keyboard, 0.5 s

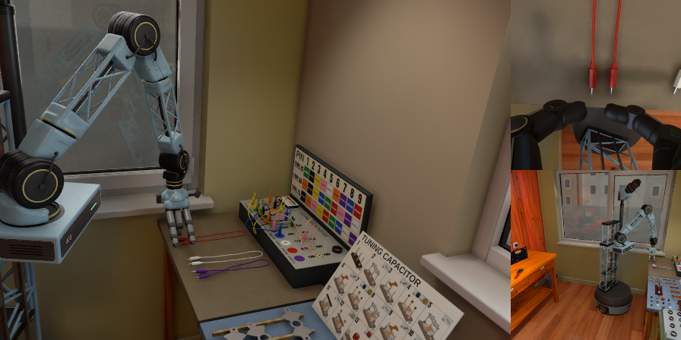R -236 826 1479, 3 100 -7, 42 -8 -91, 20, tips 0 -23 158, 30 125 157, 0 20 160, -30 125 157. Base. Camera 1631, 3 35 94, 100 -8 0

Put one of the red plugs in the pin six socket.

> d19 f10 w11 k3 l1 x1
